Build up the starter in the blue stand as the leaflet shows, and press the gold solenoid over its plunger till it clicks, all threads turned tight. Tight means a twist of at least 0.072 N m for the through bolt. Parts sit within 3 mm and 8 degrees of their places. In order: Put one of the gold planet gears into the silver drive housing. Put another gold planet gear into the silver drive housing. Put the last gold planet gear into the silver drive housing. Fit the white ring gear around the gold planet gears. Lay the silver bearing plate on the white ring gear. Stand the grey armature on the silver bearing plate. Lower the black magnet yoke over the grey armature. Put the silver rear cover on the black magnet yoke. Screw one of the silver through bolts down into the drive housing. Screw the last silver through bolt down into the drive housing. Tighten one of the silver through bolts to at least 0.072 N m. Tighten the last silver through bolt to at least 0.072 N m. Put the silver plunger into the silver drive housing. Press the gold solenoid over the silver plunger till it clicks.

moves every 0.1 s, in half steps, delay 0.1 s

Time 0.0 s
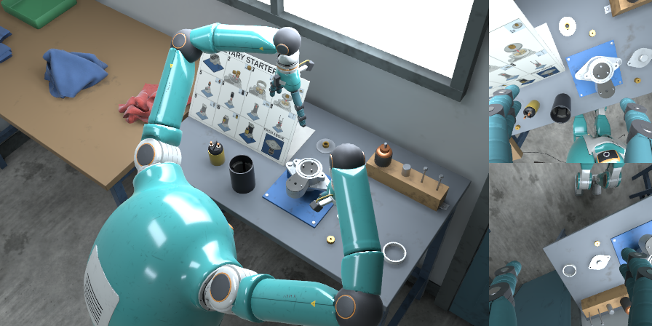C551 R537786436501600500451500587126t500425646i512574647m488574647e536752365 L510790538500600500548500412126t500575645i512426647m488426647e440749561

hold
R500494500e507504502 L500494500e504506505
R497480500e516506508 L497478500e508508511
R497462500500500497500e518496511 L497460500502500499500e511500512
R499448498e515486511 L497448500e512488506
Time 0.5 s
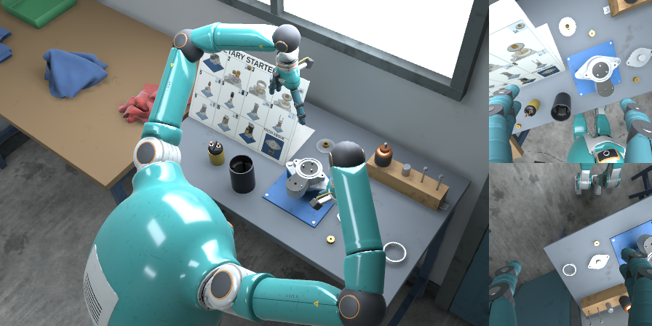C551 R536783436501600501451500587126t500425646i512574647m488574647e538752366 L510787538500600501548500412126t500575645i512426647m488426647e441750562

R498440497502500499500e513480515 L497438500502500499500e511482502
R498446497e505474511 L497444500e508474497
R497456500e499468506 L499454498e501468494
R498458501e496468505 L499458498500500500500e500468493
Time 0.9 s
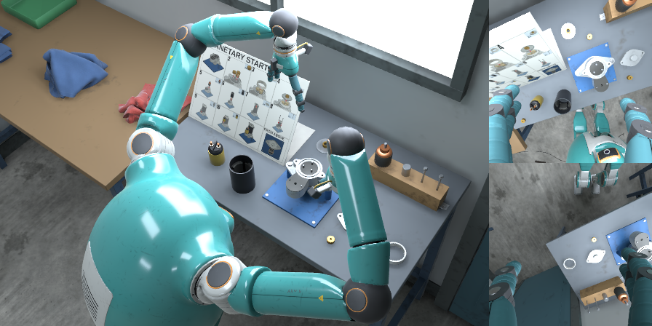C551 R536770435502600502451500587126t500425646i512574647m488574647e540748368 L509774538501600502548501412126t500575645i512426647m488426647e444745563

R500458500e495470506 L500458500e499468491
R502466499e496474505 L501466502e500472490
R504474502e494478505 L503476500e502482489
R505488504498500501500e491480501 L506492501500500503500e505492489
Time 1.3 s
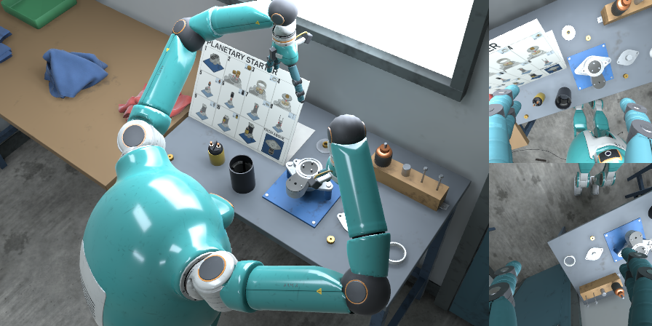C551 R536762435502600502451500587126t500425646i512574647m488574647e539741370 L509765538502600502548501412126t500575645i512426647m488426647e443739560

R507504502498500504500e492488499 L506508505498500504500e506502491
R505508504 Le503508498
hold
hold
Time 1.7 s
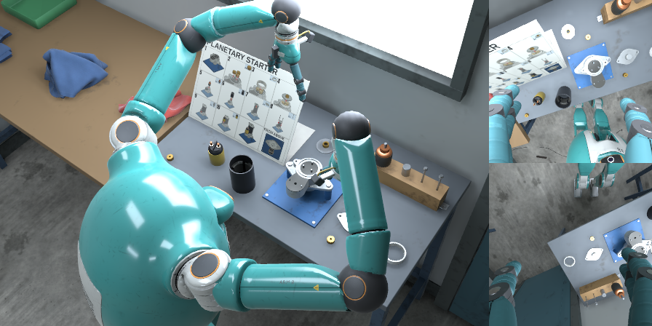C551 R537762436500600500451500587126t500425646i512574647m488574647e537739370 L510767538500600500548500412126t500575645i512426647m488426647e444738559

L499490498
B500500502
B501500511
B503501527
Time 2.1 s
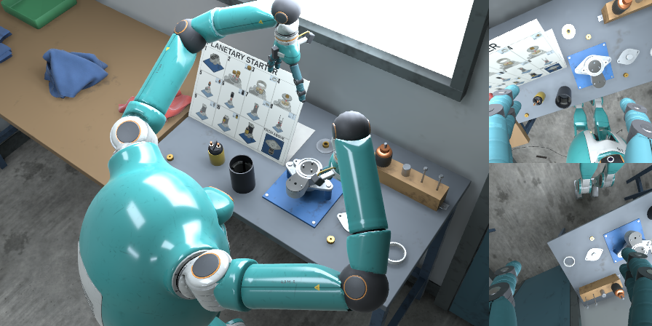C551 R537762437500600501451500587126t500425646i512574647m488574647e538739370 L509766539500600501548501413126t500575645i512426647m488426647e445739559

B504502543
B505503556
B506504564
B507504568
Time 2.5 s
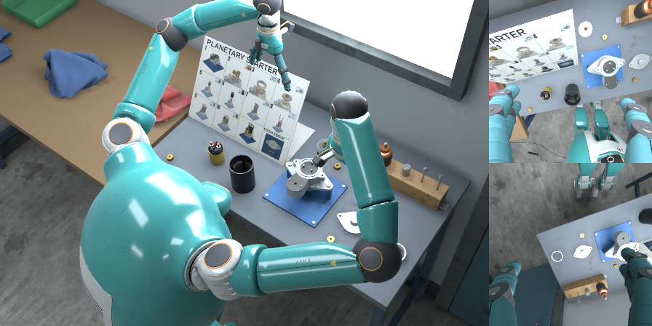C551 R537762454500600501439500579126t500425646i512574647m488574647e546739385 L496766551500600501560501420126t500575645i512426647m488426647e431739561

B507503567
B506502561
B505502551
B503502538
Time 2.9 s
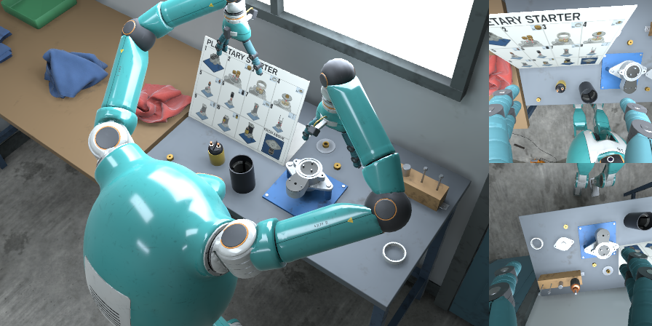C551 R533762477500600500425500566126t500425646i512574647m488574647e555739412 L474766565500600501574500433126t500575645i512426647m488426647e408739563

B502501522
hold
hold
hold
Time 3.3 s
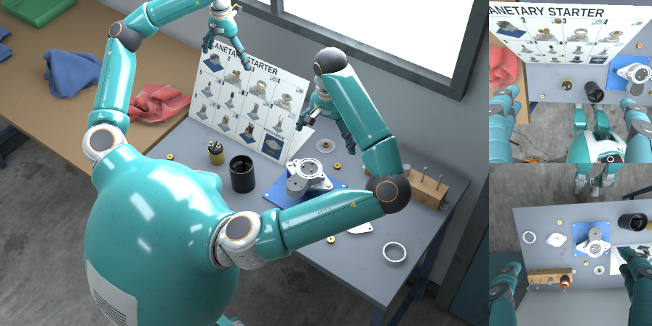C551 R531762484500600500421500562126t500425646i512574647m488574647e558739423 L467766568500600501578500437126t500575645i512426647m488426647e399739562

hold
hold
hold
hold
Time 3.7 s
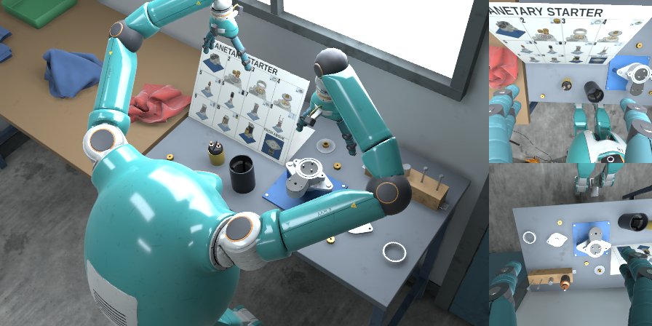C551 R531762483500600501422500562126t500425646i512574647m488574647e557739423 L467766568500600501578501437126t500575645i512426647m488426647e399739562

R500512497t500503500i500497500m500497500e500496490 L493510498t500497500i500503500m500503500e487496499
R502528496t500512500i500489500m500489500e500494476 L484522495t500488500i500512500m500512500e470492500
R503550490i500488500m500488500e502496462 L467540492t500488500i500512500m500512500e447490499
R505574486500502500500t500510499i500489499m500489499e507508458 L453560490t500490500i500511500m500511500e432504502
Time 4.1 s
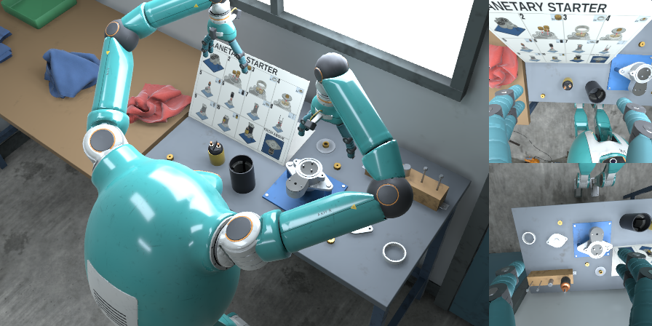C551 R532766483500600501422500562117t500433646i512566647m488566647e557739420 L465770567500600501578501437117t500568646i512434647m488434647e396738562

R507594482t500507499i500490499m500490499e511526460 L442576485t500493500i500511500m500511500
R507604482500504500500t500506500i500489500m500489500e513536463 L437584484t500494500i500511500m500511500
R507608482t500506500i500488500m500488500e511536465 L435586483t500494500i500511500m500511500
R509608481500504500500t500506500i500487500m500487500 L435588483t500494500i500511500m500511500
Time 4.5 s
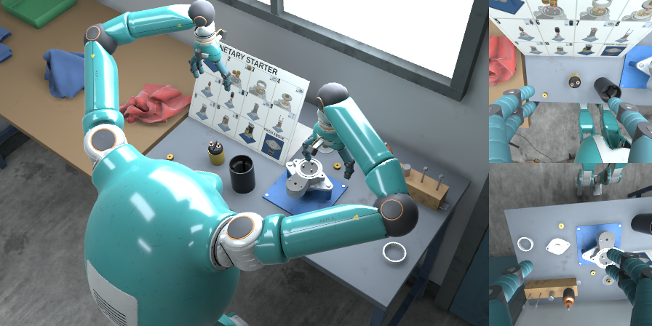C551 R533787479500600500423500564094t500442646i512553647m488553647e559743412 L452786564500600501578501437093t500558646i512447647m488447647e381741563

R509606481t500507500i500488500m500488500 L435588483t500493500i500511500m500511500
R507608482500504500500t500508500i500488500m500488500 L437590484t500492500i500511500m500511500
R507608482500504500500t500509500i500488500m500488500 L438590486t500491500i500512500m500512500
R509608481500504500500t500509500i500488500m500488500 L436590487t500491500i500512500m500512500
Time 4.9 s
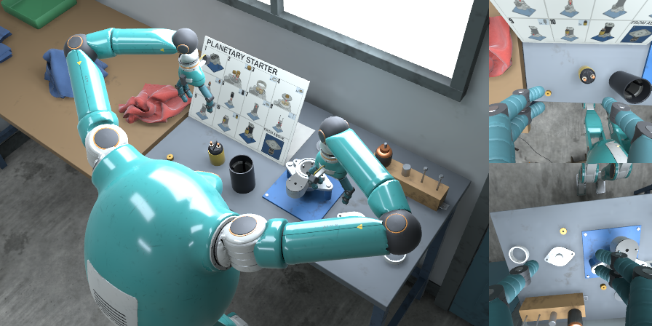C551 R535811476500600500425500566071t500450646i512539647m488539647e561751406 L438806560500600500578500437072t500550646i512460647m488460647e365748561

R509608481500504500500t500509500i500488500m500488500 L437590484t500491500i500512500m500512500
R507608482t500509500i500495500m500495500 L439590485t500491500i500511500m500511500
R507600485502502499500t500512500i500495500m500495500 L441592486501500502500t500489500i500506500m500506500
R505590486502502499500t500512500i500497500m500497500 L442592488t500488500i500504500m500504500
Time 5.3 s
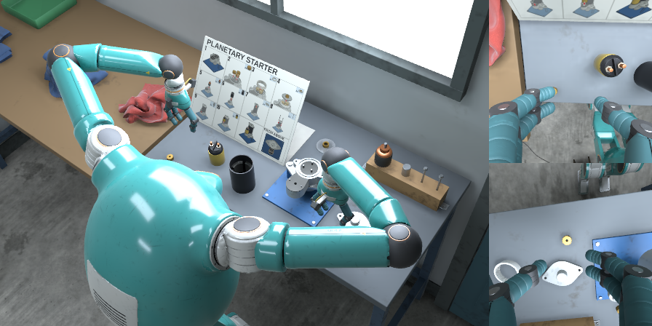C551 R536834472500600500426500567049t500461646i512527647m488527647e563761403 L425826557500600500578500437048t500539646i512474647m488474647e352752557

R505576489500502500500t500512500i500497500m500497500 L446586487t500488500
R504562492t500509498i500491498m500491498 L455578489t500490497i500509497m500509497
R504546495500502500500t500503500i500499500m500499500 L466568490t500496500i500501500m500501500
R501532494t500509498i500494499m500494499 L475558493t500499500i500499500m500499500
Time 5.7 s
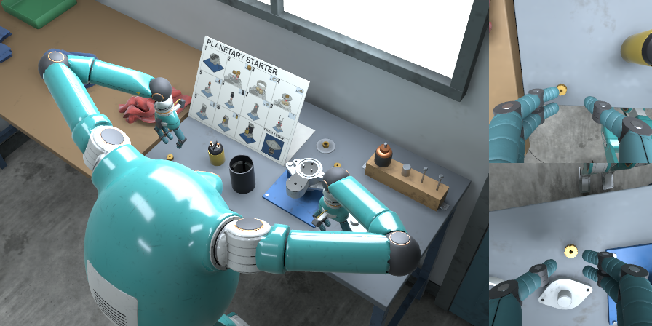C551 R537850470500600500427500568030t500475645i512521646m488521646e563768403 L414844554500600500578500437029t500525645i512479646m488479646e346756553

R500516497t500500501i500503501m500503501 L485544496
L492532499
L496516501
hold
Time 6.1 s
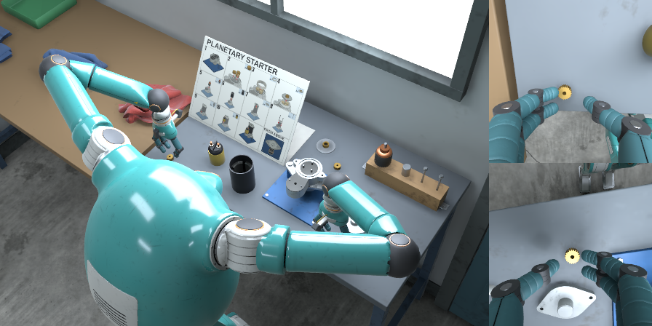C551 R537853469500600500427500569030t500476645i512523646m488523646e563771403 L411852553500600500578500437032t500525646i512477646m488477646e345759553

hold
hold
R500512500
R498526501
R497532500
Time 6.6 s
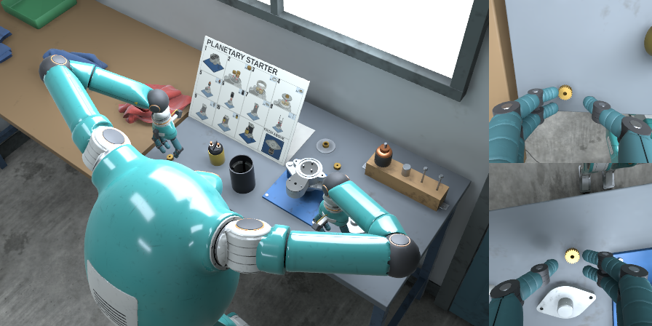C551 R537853470500600500427500569031t500475646i512524647m488524647e563771403 L411852553500600500578500437032t500525646i512476646m488476646e345759553

R500528500
R500518500
hold
hold
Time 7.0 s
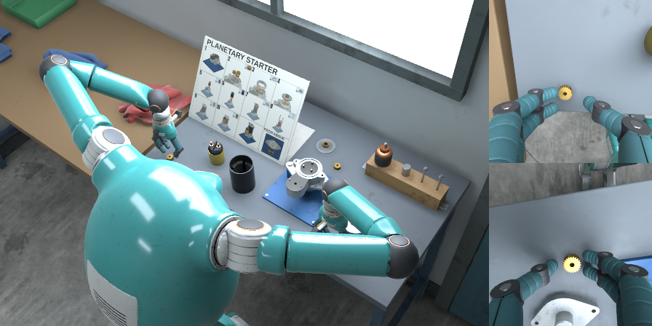C551 R537859470500600500427500569031t500475646i512524647m488524647e563774404 L411852553500600500578500437032t500525646i512476646m488476646e345759553

hold
R500502500
hold
R500502500
hold
Rm500501500
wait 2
Ri500501500
Rt500504500i500496500m500497500
Rt500505500i500495500m500496500
Rt500505500m500495500
R501502502t500505500i500495500m500495500
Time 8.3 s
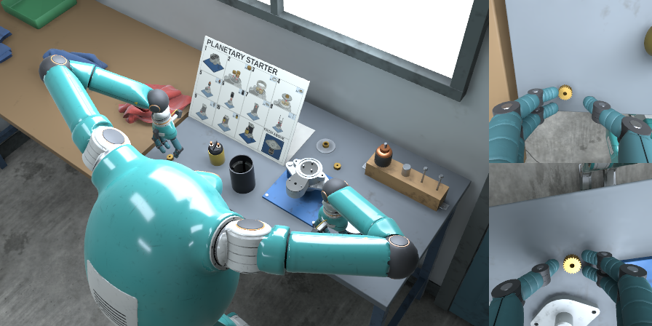C551 R537859470500600500427500569027t500477646i512521647m488522646e563775404 L411852553500600500578500437032t500525646i512476646m488476646e345759553

Rt500505500i500495500m500495500
Rt500505500i500495500m500495500
Rt500506500i500495500m500495500
Rt500506500i500495500m500495500
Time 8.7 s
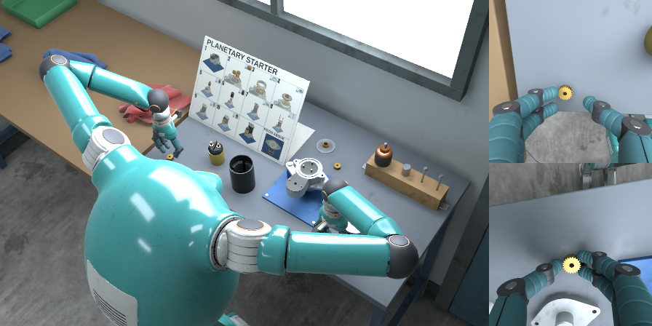C551 R537859470500600500427500569017t500482646i512516647m488516646e563775405 L411852553500600500578500437032t500525646i512476646m488476646e345759553

Rt500502500i500499500m500499500
Rt500505497i500496498m500497498
Rt500510496i500493497m500494498
Rt500513495i500491497m500492497
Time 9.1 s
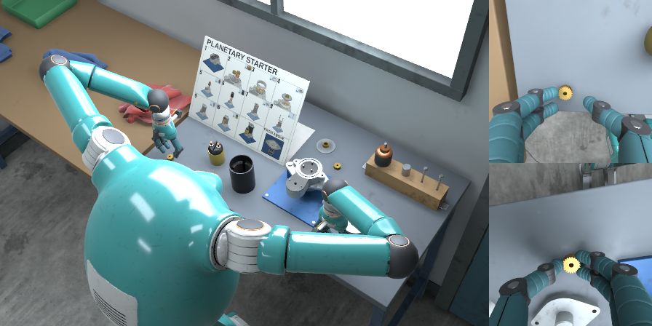C551 R537859470500600500427500569014t500483646i512514647m488514646e563774405 L411852553500600500578500437032t500525646i512476646m488476646e345759553

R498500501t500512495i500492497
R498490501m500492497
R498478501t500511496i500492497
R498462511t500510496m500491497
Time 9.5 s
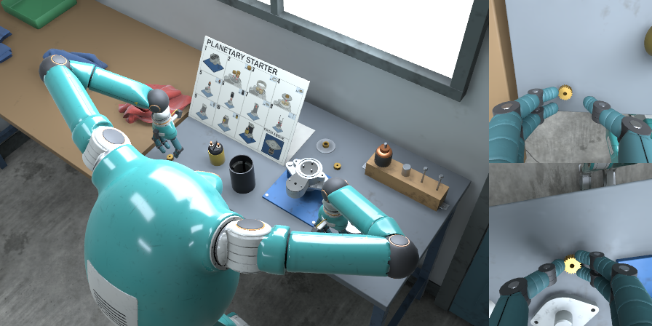C551 R537858470500600500427500569012t500485645i512514647m488514646e563774405 L411852553500600500578500437032t500525646i512476646m488476646e345759553

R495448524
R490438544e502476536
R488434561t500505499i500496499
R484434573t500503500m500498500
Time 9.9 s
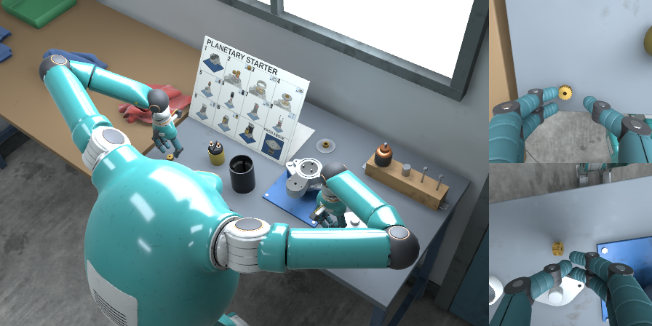C551 R536846477500600500427500569000t500494642i512506644m488506644e564770408 L411852553500600500578500437032t500525646i512476646m488476646e345759553

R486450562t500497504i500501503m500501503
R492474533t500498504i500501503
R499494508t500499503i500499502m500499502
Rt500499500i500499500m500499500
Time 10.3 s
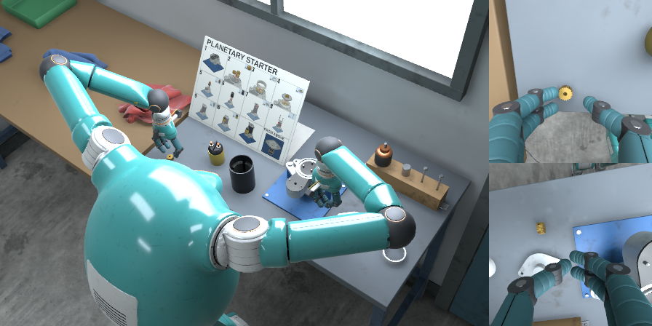C551 R533838487500600500427500569000t500493645i512507647m488507646e563768419 L411852554500600500578500437032t500525646i512476646m488476646e345759553

R500500500t500504498i500496499m500496499
R500504493t500501499i500500499m500500499
R503512483t500492500i500509500m500509500
R506528464500498500500t500483501i500517501m500517501
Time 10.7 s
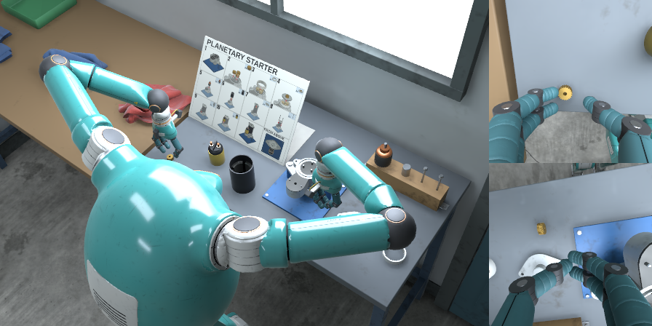C551 R534838486500600500427500569000t500494645i512505646m488506646e563768419 L411852554500600500578500437032t500525646i512476646m488476646e345759553

R507540448500494500500t500482501i500517501m500517501
R508546442500494500500
R508544447500496500500
R506536461500496500500
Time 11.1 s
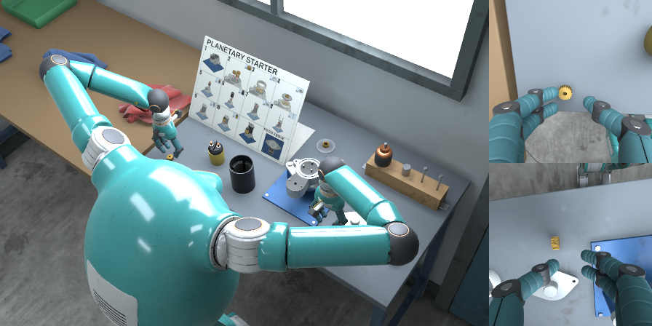C551 R535847475500600500425500566030t500476646i512522647m488523647e564770410 L411852553500600500578500437032t500525646i512476646m488476646e345759553

R504526475
R502516486
hold
hold
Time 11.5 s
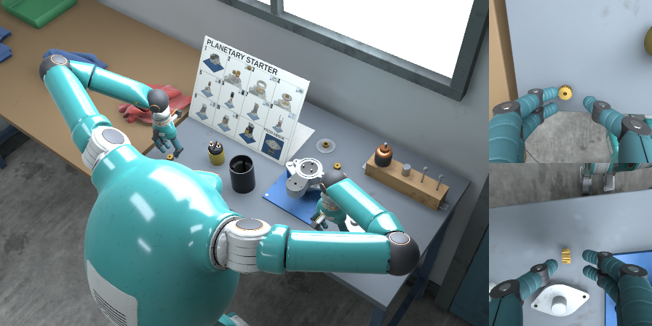C551 R536852470500600500424500565032t500475646i512524647m488524647e563771404 L411852553500600500578500437032t500525646i512476646m488476646e345759553

R498510501
R498522501
R498526501
R500522500
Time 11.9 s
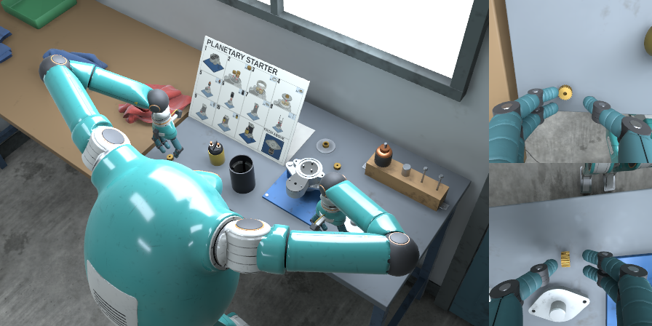C551 R536855471500600500424500565032t500475646i512524647m488524647e563772405 L411852553500600500578500437032t500525646i512476646m488476646e345759553

R498516501
R497508502
R494500505
R490494507
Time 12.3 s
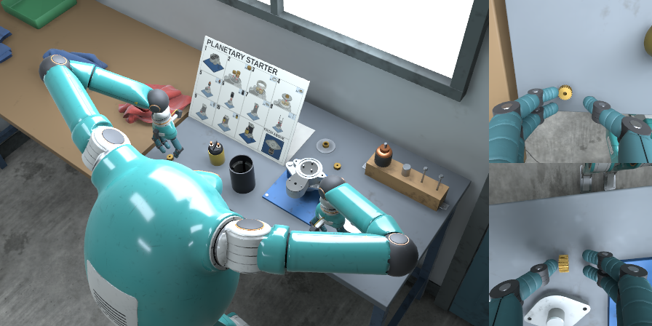C551 R535857471500600500424500565032t500475646i512524647m488524647e563774406 L411852553500600500578500437032t500525646i512476646m488476646e345759553

R488490511
R488490511
R488490511
R488492511
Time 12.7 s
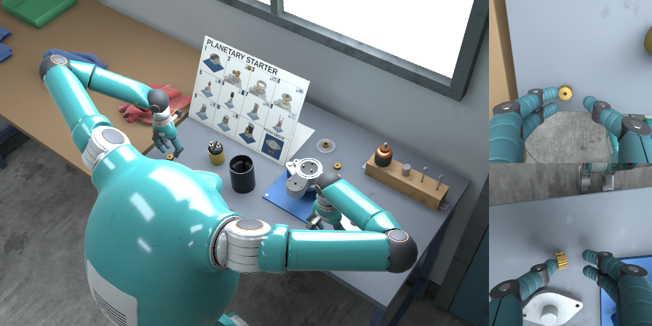C551 R533856473500600500424500565032t500475646i512524647m488524647e563775408 L411852554500600500578500437032t500525646i512476646m488476646e345759553

R493494508
R498492501
R507490492
R515488487
